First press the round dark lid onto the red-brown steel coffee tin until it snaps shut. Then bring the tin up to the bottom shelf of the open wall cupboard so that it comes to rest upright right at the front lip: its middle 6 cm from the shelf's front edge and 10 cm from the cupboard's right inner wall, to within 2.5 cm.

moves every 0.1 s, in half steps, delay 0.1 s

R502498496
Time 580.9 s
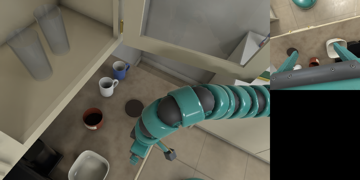C557 R520661292500600500452500412110e571603309

R492502503500502504500
R478512513500506509500e497524510
R462524526497512514500
R447534538496516521500
R446538549497516523500
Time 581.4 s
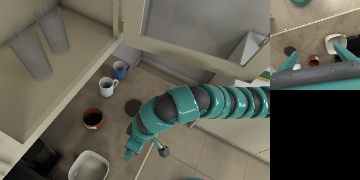C557 R512666297490599498446493416110e571608312

R452536550499514524500
R458536548500512522500
R464538549499510520500
R470540550502508519500e501608489
R476542553503506517500e500604487
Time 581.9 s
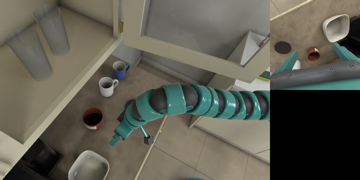C557 R501675311473596499441482422110e572624316

R481550560505506516500e505596485
R491554567506506514500e510584489
R497550563509504513500e513574484
R505554565510502512500e514574480
R514554565512500511500e511576470
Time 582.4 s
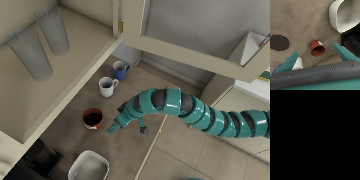C557 R498689328461592504440478423110e575646312

R527558565515500510500e511580456
R535558563518500509500e511580452
R545556557521500508500e513580448
R551554555523502507500e518578451
R557552551525506508500
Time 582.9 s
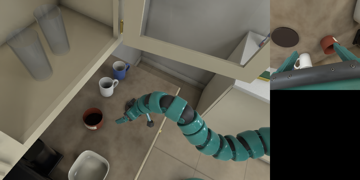C557 R508705345453587518442485420110e579667300

R564552550529508510500
R569550542530510511500
R565540535530510511500
R552528526524510510500
R537520516519508507500
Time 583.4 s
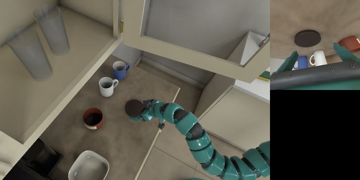C557 R525717356448575541436498423110e590684287

R521510508512506504500
hold
hold
hold
hold
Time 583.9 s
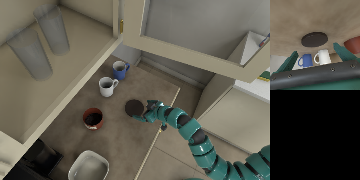C557 R528719358448572546434500425110e593687285

hold
hold
R500496496
hold
R502496496
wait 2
R493512505
R486526511
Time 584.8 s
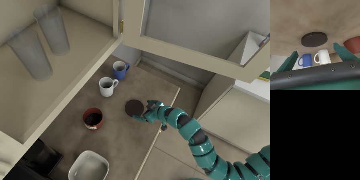C557 R527719358448572546434500425110e593687285

R484536514
R483534516
R482526518501500503500
R481520515
R484514514
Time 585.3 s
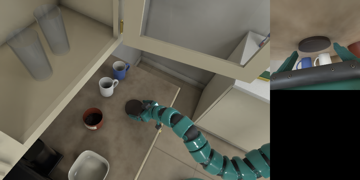C557 R522727363448572546434500425110e592691292

R486512511
R490510506
R495504504
R497500501
hold
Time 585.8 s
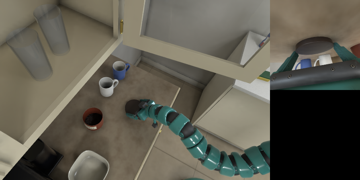C557 R519730365448572546434500425110e591692296

hold
R502498496500500500489
hold
R499498497
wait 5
R488476492500498500500
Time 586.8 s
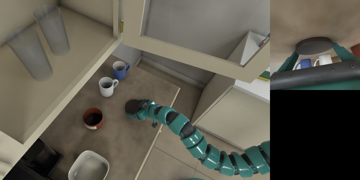C557 R519730365448572546434500425107e591692296

R475454487
R460432482500496500500
R446422477500494500500e463446506
R432424470500492500500e459442510
R421436466500490500500
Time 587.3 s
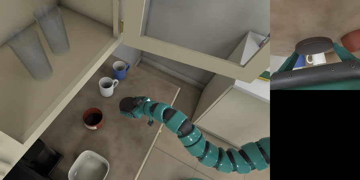C557 R507714360446572544437500422107e583681297

R412456462500490500500
R405476458500488500500
R401494456499488502500
R403504457499488502500
R405508458499488502500e443464536
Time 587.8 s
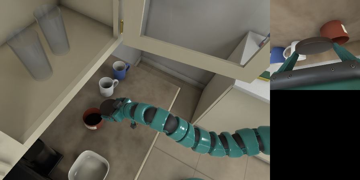C557 R481709350443572539445501417107e571670307

R410506461499488502500e436462524
R426498469501492503500e443452516
R451500477499494502500e460452513
R476500486
hold
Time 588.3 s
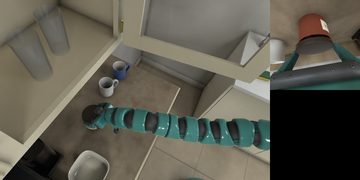C557 R465710343440572535451500413107e559659311

hold
hold
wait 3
R503500499
hold
R503498499
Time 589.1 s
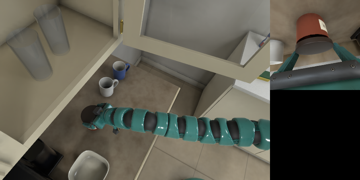C557 R465710343440572534451500413107e559660311

hold
hold
R502504496
R502510496
R502514496
R502516496
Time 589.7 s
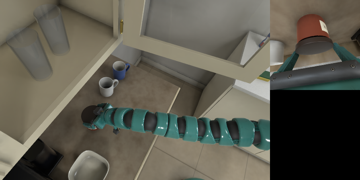C557 R465712343439572534451500413107e559661311

R502520496
R504522497
R504520497
R504528497
R504530497
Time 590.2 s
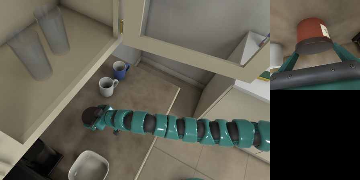C557 R465715343438571535451500413107e559663310

R502530496
hold
hold
hold
R504514497
R504502497496502495510
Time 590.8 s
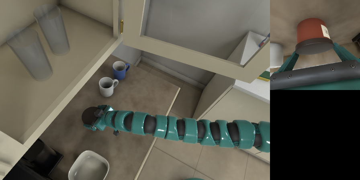C557 R465715343438570535451501413107e559663310

R502500496
R502502496498500499500
R505512494503500508500
R507520495509500518500
R504530497516500526500
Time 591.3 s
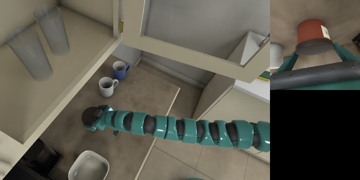C557 R465718342437569536451500413110e562671307

R499534502518500531500
R492530503517500529500
R491522504513500522500
R494508504
R498500499504500506500
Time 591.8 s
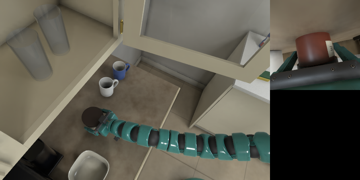C557 R464725344424548543451500413110e567686303

hold
R502496496502500501478
R501496498
R501498498
hold
